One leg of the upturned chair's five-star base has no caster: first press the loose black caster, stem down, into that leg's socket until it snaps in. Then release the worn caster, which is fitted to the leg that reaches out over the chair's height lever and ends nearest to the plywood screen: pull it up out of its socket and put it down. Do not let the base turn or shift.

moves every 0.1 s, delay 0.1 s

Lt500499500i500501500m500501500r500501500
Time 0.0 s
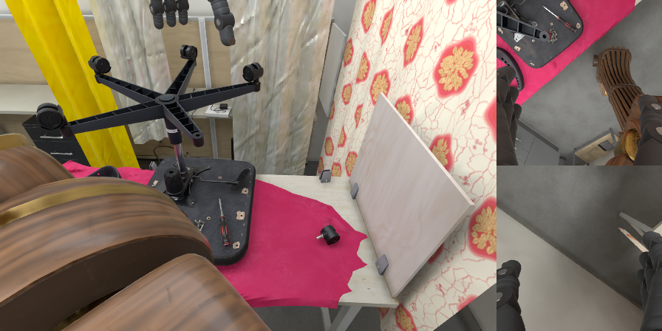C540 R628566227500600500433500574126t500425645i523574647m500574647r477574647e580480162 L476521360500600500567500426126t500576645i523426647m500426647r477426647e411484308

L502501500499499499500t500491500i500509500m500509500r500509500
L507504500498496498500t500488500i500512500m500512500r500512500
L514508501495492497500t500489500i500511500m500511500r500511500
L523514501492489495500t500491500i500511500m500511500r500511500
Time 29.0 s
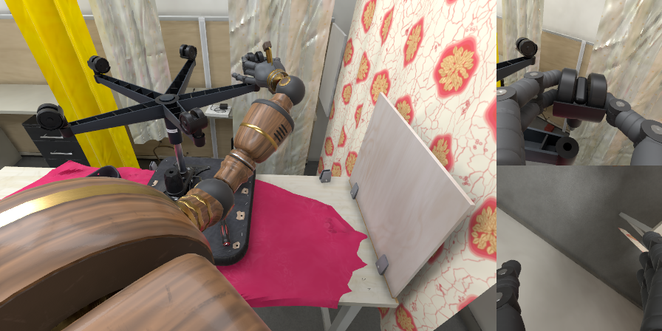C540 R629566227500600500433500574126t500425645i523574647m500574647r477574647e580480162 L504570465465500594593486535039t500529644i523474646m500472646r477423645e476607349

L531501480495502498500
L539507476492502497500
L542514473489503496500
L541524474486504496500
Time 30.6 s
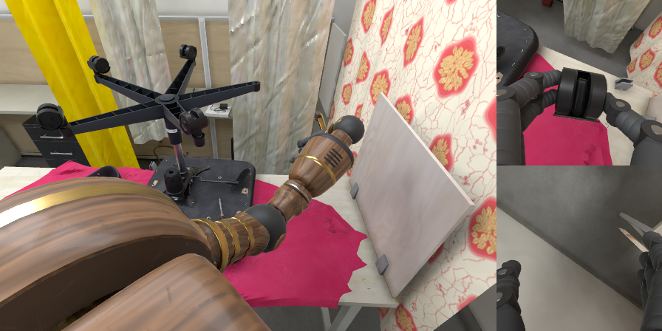C540 R628566227500600500433500574126t500425645i523574647m500574647r477574647e580480162 L552636430484577562596498528039t500529644i523474646m500472646r477423645e503611334

L514552479484502497500
L514551478485502497500
L515550477487503496500
L514548477488503496500
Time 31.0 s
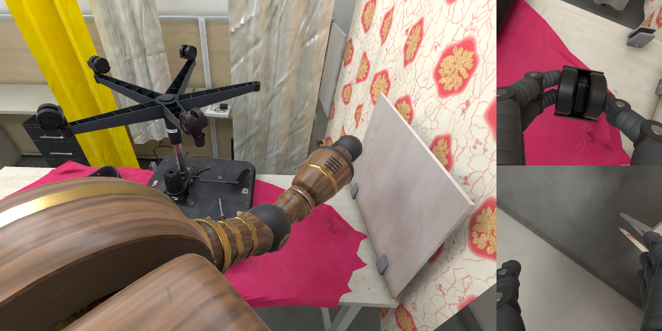C540 R628566227500600500433500574126t500425645i523574647m500574647r477574647e580480162 L558659420489589543597500525039t500529644i523474646m500472646r477423645e505609333

L512543478490502496500
L510536481493502497500
L507531484496501498500
L504523486
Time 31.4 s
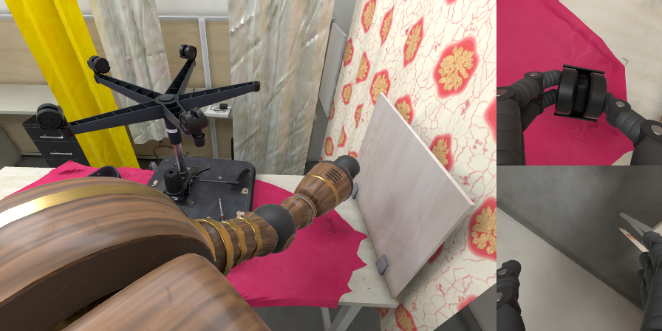C540 R628566227500600500433500574126t500425645i523574647m500574647r477574647e580480162 L564678411495595532598498522039t500529644i523474646m500472646r477423645e507608332

L502518486499501499500
L502513485
L501511484
L501508484
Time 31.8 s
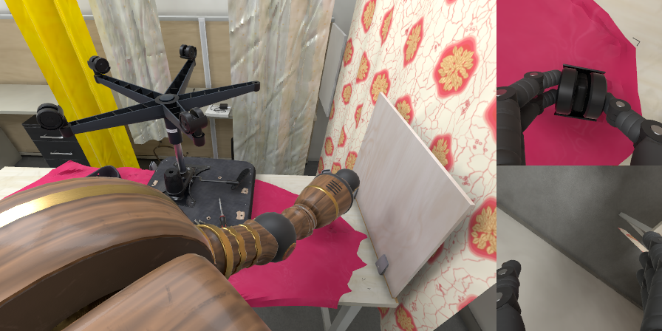C540 R628566227500600500433500574126t500425645i523574647m500574647r477574647e580480162 L565686405496595531598497521039t500529644i523474646m500472646r477423645e507611329

L500510483
L500514484t500469488m500528489
L500517487
L501512491
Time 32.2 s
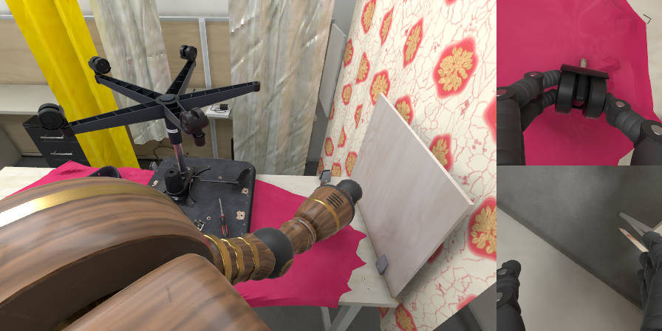C540 R628566227500600500433500574126t500425645i523574647m500574647r477574647e580480162 L565690398496595531598498521039t500529644i523474646m500472646r477423645e506617324

L501508492
L500505493
L500504495
hold
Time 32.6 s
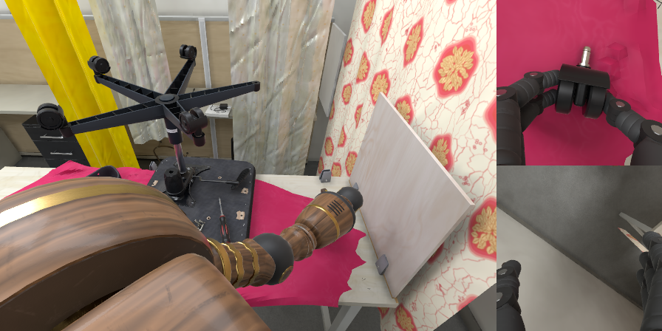C540 R629566227500600500433500574126t500425645i523574647m500574647r477574647e580480162 L566693395496595531598497521039t500529644i523474646m500472646r477423645e506619321

hold
hold
Lt500484496i500512497m500515496
Lt500501500i500501500m500501500
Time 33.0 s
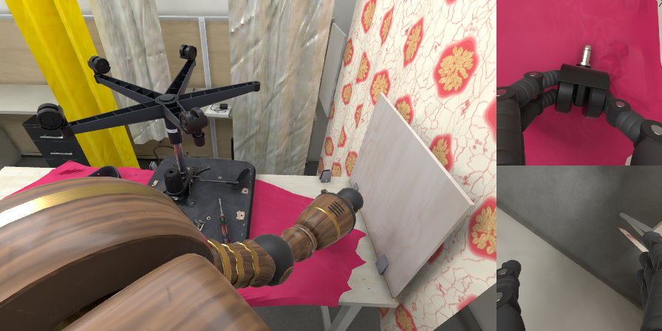C540 R628566227500600500433500574126t500425645i523574647m500574647r477574647e580480162 L566693395496595531598497521040t500529644i523474646m500472646r477423645e506619321

Lt500501500i500499500m500499500
Lt500502500i500497500m500497500
Lt500503500i500496500m500496500
Lt500508500i500490500m500492500r500493497
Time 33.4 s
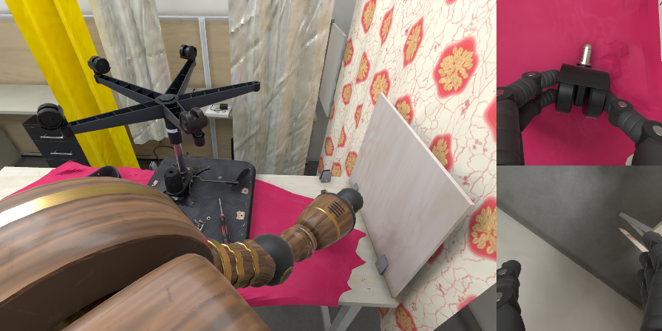C540 R628566227500600500433500574126t500425645i523574647m500574647r477574647e580480162 L566694395496595531598498521045t500532644i523472646m500469647r477423645e506619321

Lt500509500i500490500m500492500r500487493
Lt500506501r500486492
Li500496501r500487491
Lm500499500r500489493
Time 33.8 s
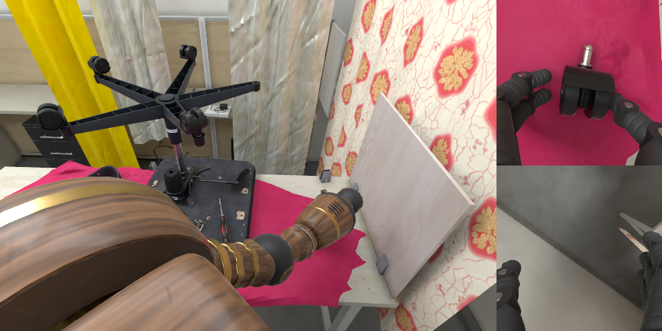C540 R628566227500600500433500574126t500425645i523574647m500574647r477574647e580480162 L566694395496595531598498521060t500540645i523462646m500461647r477410638e506619321

L500497499t500501500r500492495
L500493498r500494495
L500487496r500496497
L501480494
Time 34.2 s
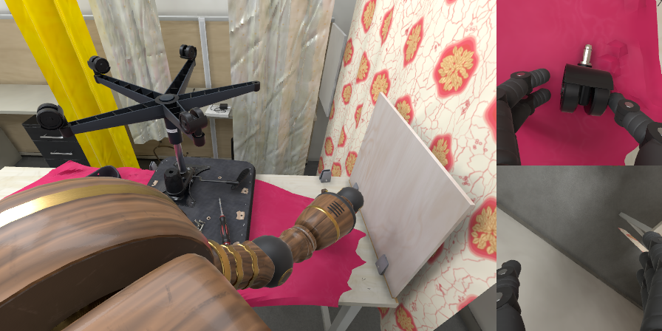C540 R628566227500600500433500574126t500425645i523574647m500574647r477574647e580480162 L566692394496595531598498521062t500540645i523461647m500461647r477400632e506619320

L501475493r500496496
L500472493
L500468492
L501463491r500496496
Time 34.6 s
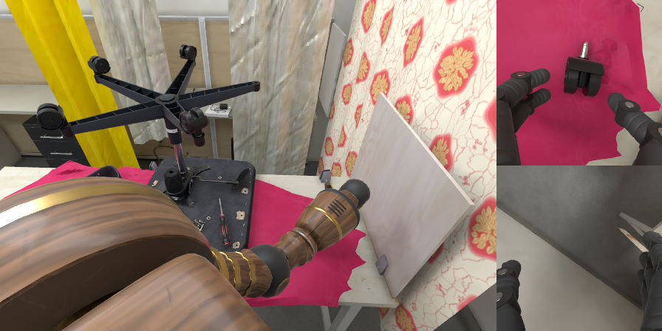C540 R628566227500600500433500574126t500425645i523574647m500574647r477574647e580480162 L566680391496595531598497521062t500541645i523461647m500461647r477400632e504622317

L502459491r500496496
L501459491
L501465493
L501474495
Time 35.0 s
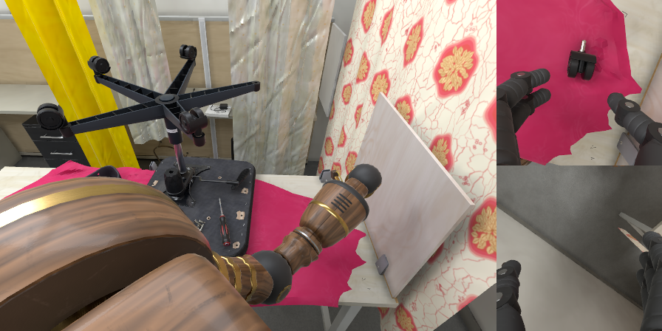C540 R628566227500600500433500574126t500425645i523574647m500574647r477574647e580480162 L567663387496595531598497521062t500541645i523461647m500461647r477400632e505623314

L500485497
L500494499
hold
hold
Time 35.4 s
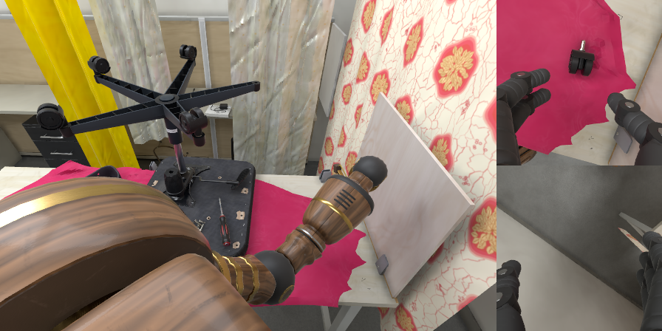C540 R628566227500600500433500574126t500425645i523574647m500574647r477574647e580480162 L567658386496595531598497521062t500541645i523461647m500461647r477400632e506623314

L500499500
hold
hold
hold
hold
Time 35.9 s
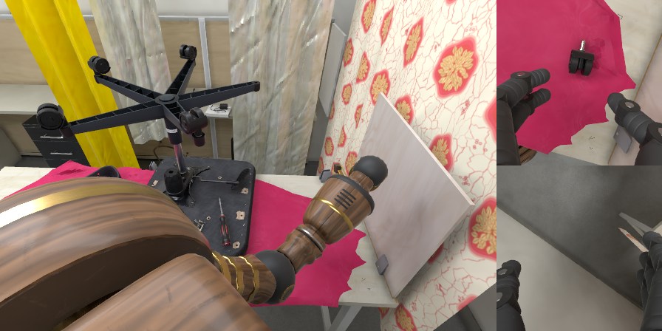C540 R628566227500600500433500574126t500425645i523574647m500574647r477574647e580480162 L567658386496595531598498521062t500541645i523461647m500461647r477400632e506623314

hold
hold
hold
hold
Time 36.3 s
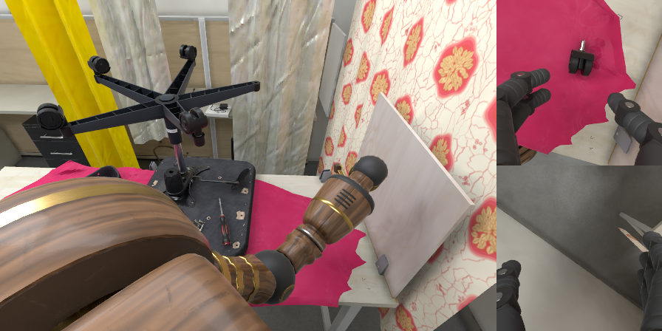C540 R628566227500600500433500574126t500425645i523574647m500574647r477574647e580480162 L567658386496595531598498521062t500541645i523461647m500461647r477400632e506623314

hold
hold
hold
hold
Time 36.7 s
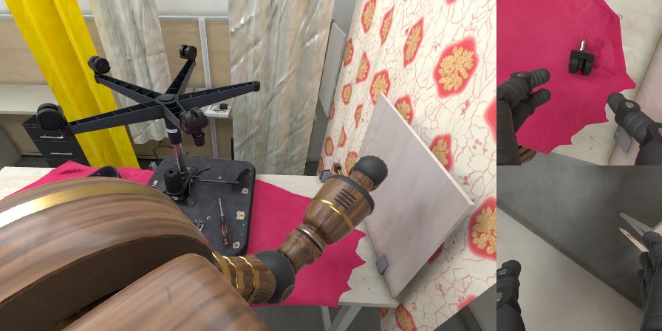C540 R628566227500600500433500574126t500425645i523574647m500574647r477574647e580480162 L567658386496595531598498521062t500541645i523461647m500461647r477400632e506623314

done
